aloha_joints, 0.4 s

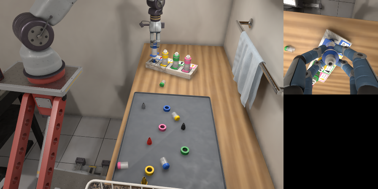R joints 40 51 84 0 45 -51, 682 -414 153, 0 0 -100, 98 19 0, 15, tips 19 -16 146, 18 15 146, -18 14 145, -18 -15 146. Torso joints 562. Base. Camera -582 -596 739, 78 17 -60, 20 -98 -1
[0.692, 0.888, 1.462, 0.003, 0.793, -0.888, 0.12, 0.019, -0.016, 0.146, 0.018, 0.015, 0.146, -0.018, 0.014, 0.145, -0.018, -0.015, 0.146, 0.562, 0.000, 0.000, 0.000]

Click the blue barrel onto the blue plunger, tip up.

[0.695, 0.907, 1.452, 0.011, 0.791, -0.905, 0.00, 0.018, -0.002, 0.140, 0.019, -0.006, 0.137, -0.017, -0.005, 0.137, -0.017, 0.005, 0.137, 0.562, 0.000, 0.000, 0.000]
